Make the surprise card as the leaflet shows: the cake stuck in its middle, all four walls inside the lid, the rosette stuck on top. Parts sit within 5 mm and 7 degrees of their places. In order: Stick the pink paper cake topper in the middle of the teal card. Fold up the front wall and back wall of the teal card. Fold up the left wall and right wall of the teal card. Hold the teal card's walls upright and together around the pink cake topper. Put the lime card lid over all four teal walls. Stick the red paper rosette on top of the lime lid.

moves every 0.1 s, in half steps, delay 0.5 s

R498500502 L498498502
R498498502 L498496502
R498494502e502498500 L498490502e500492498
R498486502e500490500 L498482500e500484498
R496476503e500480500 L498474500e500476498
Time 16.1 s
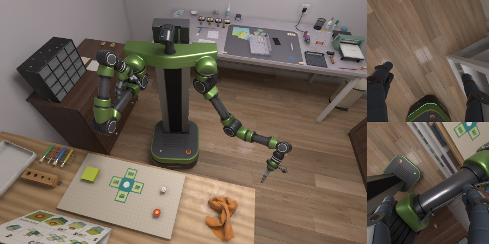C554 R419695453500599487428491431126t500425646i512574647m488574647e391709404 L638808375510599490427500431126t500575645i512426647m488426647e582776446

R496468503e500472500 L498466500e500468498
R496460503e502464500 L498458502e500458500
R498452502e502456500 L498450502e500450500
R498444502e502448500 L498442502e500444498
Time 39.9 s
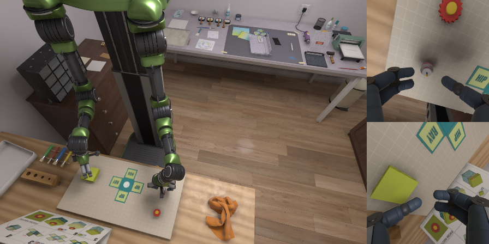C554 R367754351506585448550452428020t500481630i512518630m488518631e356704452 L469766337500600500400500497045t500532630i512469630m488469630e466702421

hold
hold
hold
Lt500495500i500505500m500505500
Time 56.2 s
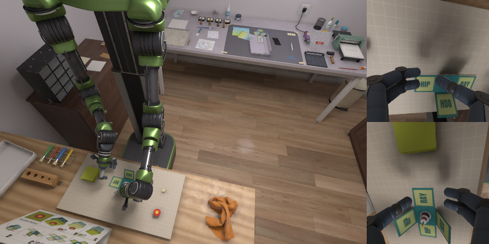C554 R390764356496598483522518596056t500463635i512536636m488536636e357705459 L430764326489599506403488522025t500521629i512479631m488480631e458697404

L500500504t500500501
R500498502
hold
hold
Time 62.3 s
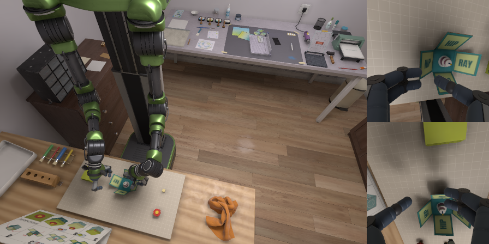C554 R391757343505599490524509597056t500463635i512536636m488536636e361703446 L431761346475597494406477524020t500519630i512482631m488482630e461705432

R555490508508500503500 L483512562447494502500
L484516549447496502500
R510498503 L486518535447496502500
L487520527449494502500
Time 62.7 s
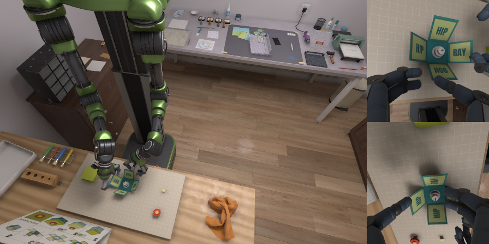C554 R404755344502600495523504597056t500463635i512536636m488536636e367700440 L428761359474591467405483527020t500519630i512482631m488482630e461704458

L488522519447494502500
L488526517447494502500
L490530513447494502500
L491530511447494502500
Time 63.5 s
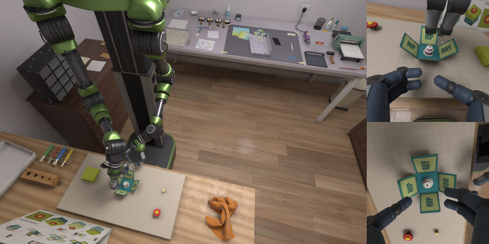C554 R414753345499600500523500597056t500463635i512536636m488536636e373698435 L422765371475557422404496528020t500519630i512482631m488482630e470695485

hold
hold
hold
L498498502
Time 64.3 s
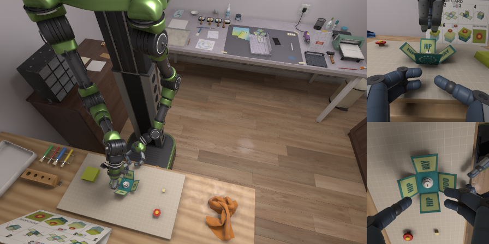C554 R414754345500600500523500597056t500463635i512536636m488536636e373698435 L421771372478524406403504524020t500519630i512482631m488482630e477697477

Rt500480506i500519506m500519506
Rt500456504i500543504m500543504
Rt500443493i500555495m500555495
Rt500453486i500547487m500547487
hold
Ri500512492m500512492
hold
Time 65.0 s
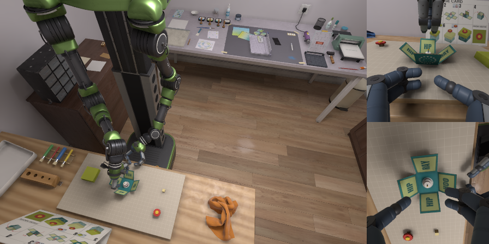C554 R414754345499600500523500597066t500458637i512541639m488541639e373698435 L421771372477524406403504524020t500519630i512482631m488482630e477697477

hold
Lt500504503i500497503m500496503
Lt500523512i500478512m500478512
Lt500551512i500446511m500450513
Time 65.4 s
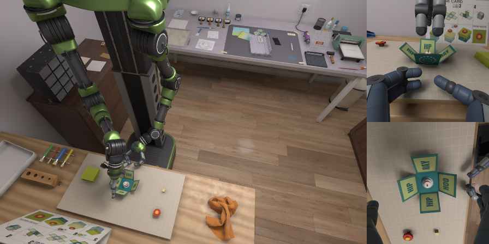C554 R414754345500600500523500597126t500403631i512595634m488595634e373698435 L421771372477524406403504524020t500519630i512482631m488482630e477697477

Lt500564503i500436503m500432501
Lt500560489i500445492m500443492
Lt500539484i500465487m500464487
Li500482490m500484491
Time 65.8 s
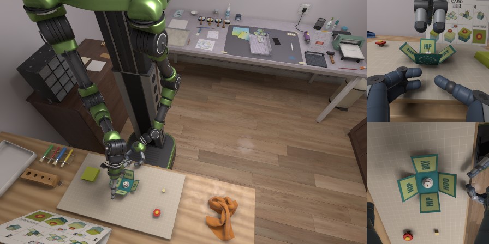C554 R414754345499600500523500597126t500398627i512602629m488602629e373698435 L421771372477524406403504524024t500521631i512480633m488480632e477697477

Lt500508493i500489492m500489492
Li500493495
R500508502t500509506i500490505m500491505 L498500498t500496503i500503501m500503501
R500524502500498498500t500513509i500487508m500487508 L497502492i500505503
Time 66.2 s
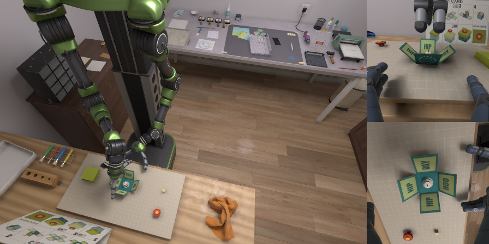C554 R414754345499600500523500597126t500398627i512602629m488602629e373698435 L421771372477524406403504524126t500590636i512414639m488412638e477697477

R500538502i500488508m500488508 L496502485t500494504
R500544502t500502501i500499500m500499500 L496504483t500499501i500501501m500501501
R500544502t500503502i500499501m500499500 L496504481t500496503i500503502m500503502
R498544502i500497502m500497502 L494506481500498498500t500499500i500501500m500499500
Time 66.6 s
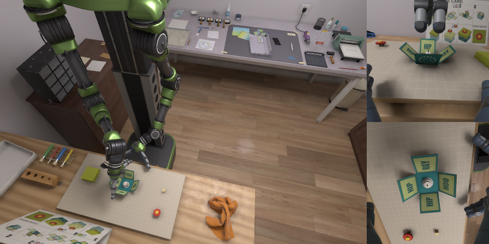C554 R414754345500600500523500597126t500398627i512602629m488602629e373698435 L421771372477524406403504524126t500602627i512399630m488399630e477697477

R498536502t500506503i500494504m500493504 L496504485
R498524502t500501500i500498501m500499500 L497502492i500499499
R500510502t500503502i500496502m500498501
Rt500498500i500501500m500501500
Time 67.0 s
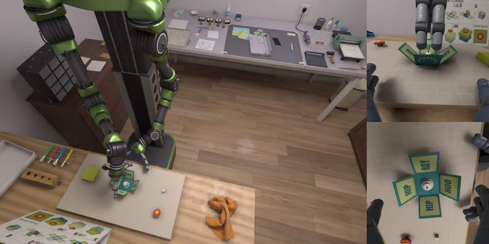C554 R414759345500600501523499597126t500409635i512591636m488591636e373698435 L420771370478524406403504524126t500597631i512405633m488405633e476698476

hold
Ri500502499
Rt500509505i500498502m500498502
Ri500493504m500493504
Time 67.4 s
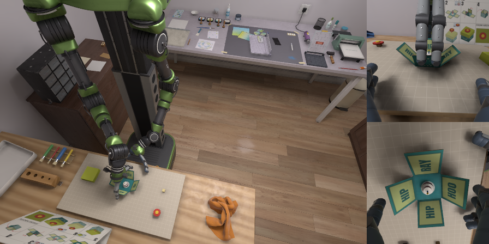C554 R414765345500600501523499597126t500412637i512587638m488587638e373697435 L420772367478524405403505523126t500595632i512407634m488405633e475699473

Rt500509505
Rt500510504i500493503m500493503
Rt500510504i500493503m500493503
Rt500510504i500493503m500493503
Rt500510503i500493503m500493503
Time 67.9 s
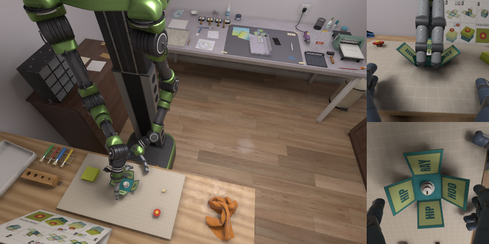C554 R414765345500600501523499597126t500412638i512588638m488588638e373697435 L420772367479524405403505523126t500595632i512406634m488405633e475699473

Rt500510503i500493503m500493503
Rt500510503i500493503m500493503
Rt500510502i500493502m500493502
Rt500510502i500493502m500493502
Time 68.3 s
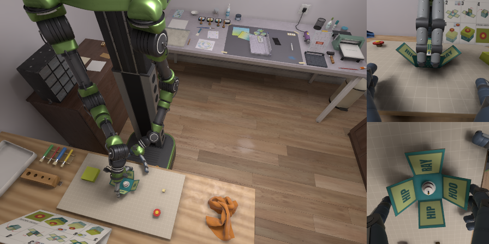C554 R414765345500600501523499597126t500425644i512580642m488580642e373697435 L420772367479524405403505523126t500595632i512406634m488405633e475699473

Rt500510502i500493502m500493502
Rt500510501i500493502m500493502
Rt500509501i500493502m500493502
Rt500507500i500493501m500493501
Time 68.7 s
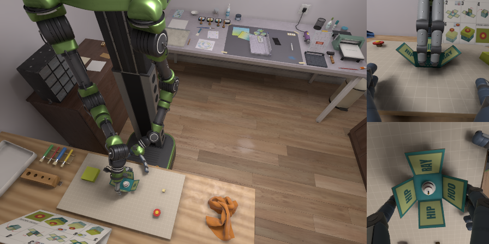C554 R414765345500600501523499597121t500435647i512573645m488573645e373697435 L420772367479524405403505523126t500595632i512406634m488405633e475699473

Rt500506500i500493502m500493502
Ri500493501m500493501 L495498491
Rt500504499i500493501m500493501 L491498471
Rt500504499i500493501m500493501 L488498450
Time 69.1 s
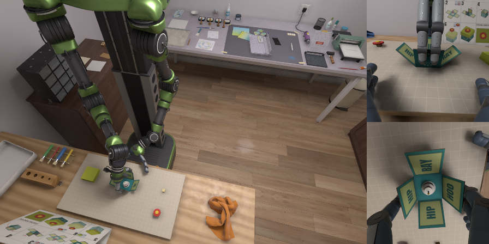C554 R414765345500600501523499597100t500448650i512565648m488564648e373697435 L420772367479524405403505523126t500595632i512406634m488405633e475699473

R498500502t500504499i500493501m500493501 L485498438
Rt500505499i500493500m500493500 L485500436
R498502502t500505499i500493500m500493500 L485500440
R500502502t500506499i500493500m500493500 L486498448
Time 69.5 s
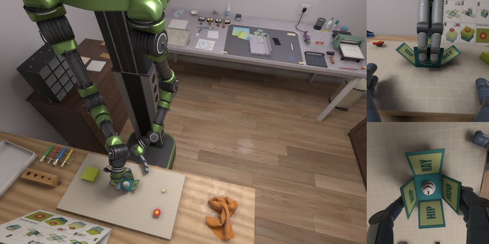C554 R414765345500600501523499597084t500455650i512557650m488556650e373697435 L420772367479524405403505523126t500595632i512406634m488405633e474699473

R500504504t500506499i500493500m500493500 L487498456
Rt500506499i500494500m500493500 L490498465
Rt500505499i500495500
R500500502t500503499i500496500m500496500
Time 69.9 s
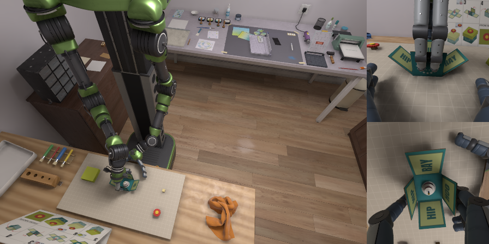C554 R414765345500600501523499597072t500460649i512549651m488549651e373697435 L417772358479524405403505523126t500595632i512406634m488405633e471701467

Rt500501498m500496499
Rt500499498i500498499
Ri500498499
Rt500500498i500498499m500497499
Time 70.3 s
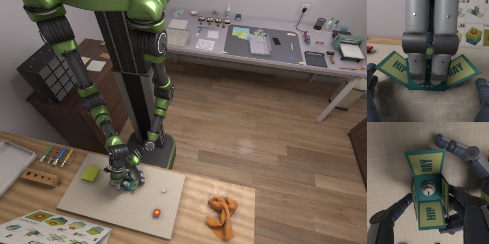C554 R414766345500600501523499597059t500466648i512542651m488541650e373697435 L415772350479524405403505523126t500595632i512406634m488405633e468703461

Rt500503498i500498499m500496499 Lt500494505i500506504m500504502
R498500502t500506499i500497499m500496499 Lt500487509i500512509m500511507
R498502502t500505500m500495499 Lm500511507
Rt500503502i500497499m500495499 Lt500487508i500513508m500510506
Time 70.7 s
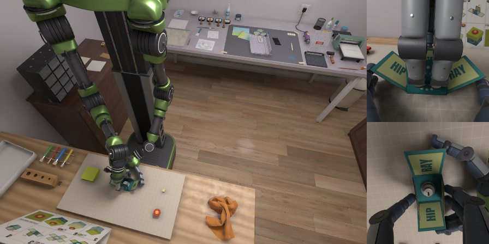C554 R414766345500600501523499597053t500468646i512538650m488537650e373697435 L415772349479524405403505523126t500595632i512406634m488405633e467703460

R500504502t500503502m500495499 Lt500489506i500514507m500513508
Ri500498499m500496499 Lt500490505i500514505m500512507
R500504502t500500501i500498499 Lt500491502i500511502m500511505
Rt500497500i500498499m500498499 Lt500487501i500511501m500511502
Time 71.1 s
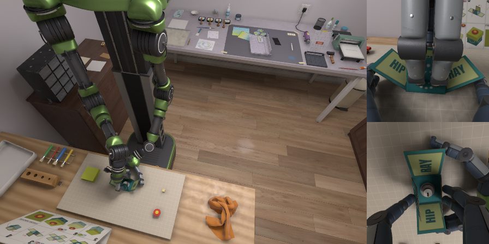C554 R414766345500600501523499597049t500469644i512535649m488535649e373697435 L415772349479524405403505523126t500590636i512410637m488408635e467703460

R498504502t500495500i500498499m500499499 Lt500488500i500512500m500512501
Rt500497499i500498499m500500499 Lt500488500i500512500m500512500
Rt500497498m500501499 Lt500489500i500512500m500512500
Lt500489500i500512500m500511500
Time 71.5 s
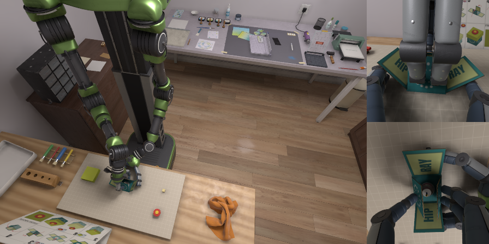C554 R414767345500600501523499597042t500472646i512533648m488531648e373697434 L415772349479524405403505523126t500576645i512426646m488422644e467703460

Rt500500499i500498500 Lt500489500i500512500m500512500
Rt500503499 Lt500489500i500512500m500512500
Rt500505500i500497499m500499500 Lt500489500i500512500m500512500
R500500502t500503501i500497499 Lt500502500i500512500m500512500
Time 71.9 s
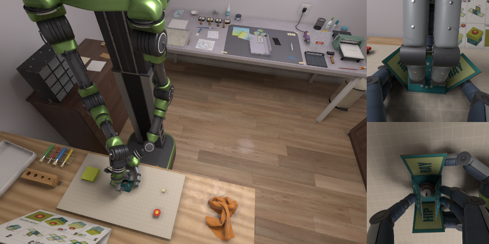C554 R414768345500600501523499597045t500468646i512530647m488529647e373697434 L415772349479524405403505523106t500561646i512440647m488437647e467703460

Rt500503502 Li500501500m500512500
Rt500503502 Lt500497500i500499500m500499500
Rt500502501i500499500 Lt500490500i500502500m500499500
Rt500501501i500500501 Lt500486499i500506500m500502500
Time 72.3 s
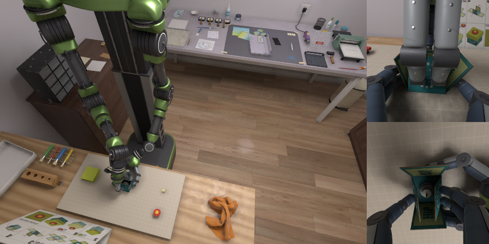C554 R414768345500600501523499597046t500467644i512530647m488530646e373697434 L415772349479524405403505523080t500549646i512453646m488451647e467703460

Rt500498499i500501501 Lt500491499i500508499
Lt500491499i500511499m500507499
L500498502i500512499m500508499
R500500504 Li500511499
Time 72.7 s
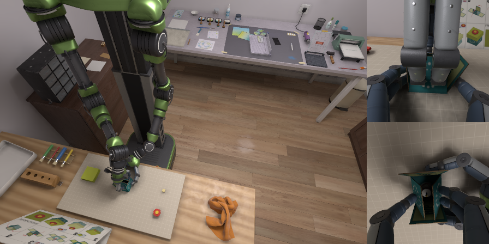C554 R414768345500600501523499597041t500471646i512528646m488529646e373697434 L415772349479524405403505523072t500549646i512459647m488461647e467703460

Lt500491499
Ri500500499 Lm500506500
R498500502
hold
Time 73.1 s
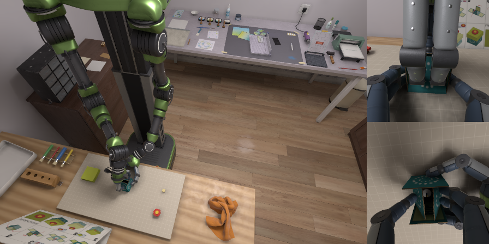C554 R414768345500600501523499597042t500470646i512529647m488529646e373697434 L415772349479524405403505523064t500541645i512460647m488460647e467703460

hold
Rt500501500
hold
hold
R500500502t500501500
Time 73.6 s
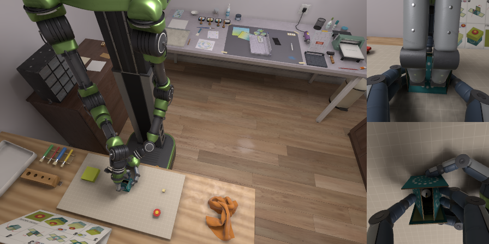C554 R414768345500600501523499597043t500469645i512529646m488529646e373697434 L415772349479524405403505523063t500541645i512461647m488461647e467703460

Rt500499500i500501500m500501500
R500498502t500489500i500509501m500510501
R500494502t500478499i500518500m500518500
R500480502t500471499i500524500m500525500
R498458504t500480500i500521500m500520500
R479448508498500498500t500490500i500513500
R450452514497500492500t500498500
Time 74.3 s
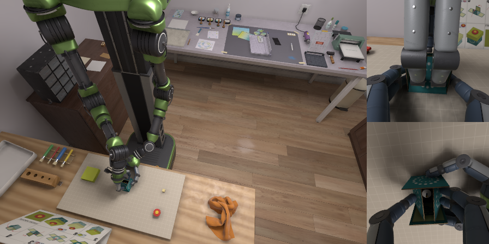C554 R414768345500600501523499597043t500470645i512530646m488529646e373697434 L415772349479524405403505523063t500541645i512461647m488461647e467703460

R417468523497500488500
R390484530496500481500
R377494534496500479500
R371498536494500479500
